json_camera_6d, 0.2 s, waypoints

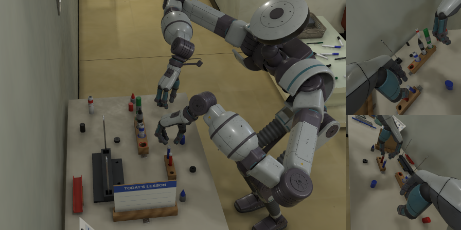R -22 -60 2091, -4 79 62, -63 46 -63, 32, tips 21 32 153, 33 84 154, 9 85 154. L -7 101 1889, -4 78 62, 99 13 -10, 22, tips 21 -37 153, 34 -79 155, 9 -80 155. Base. Camera 1384, 4 -78 -62
{"right": {"position": [-0.022, -0.060, 2.091], "rotation": [0.776, 0.414, -0.475, -0.629, 0.459, -0.628], "gripper": 0.032, "thumb": [0.021, 0.032, 0.153], "index": [0.033, 0.084, 0.154], "middle": [0.009, 0.085, 0.154]}, "left": {"position": [-0.007, 0.101, 1.889], "rotation": [0.161, -0.606, 0.779, 0.986, 0.133, -0.100], "gripper": 0.022, "thumb": [0.021, -0.037, 0.153], "index": [0.034, -0.079, 0.155], "middle": [0.009, -0.080, 0.155]}, "base": [0.000, 0.000, 0.000]}

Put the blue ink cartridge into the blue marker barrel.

{"right": {"position": [-0.023, -0.060, 2.091], "rotation": [0.776, 0.414, -0.475, -0.629, 0.459, -0.628], "gripper": 0.032, "thumb": [0.021, 0.032, 0.153], "index": [0.033, 0.084, 0.154], "middle": [0.009, 0.085, 0.154]}, "left": {"position": [-0.010, 0.114, 1.899], "rotation": [0.161, -0.606, 0.779, 0.986, 0.133, -0.101], "gripper": 0.022, "thumb": [0.022, -0.037, 0.153], "index": [0.034, -0.080, 0.155], "middle": [0.009, -0.080, 0.154]}, "base": [0.000, 0.000, 0.000]}
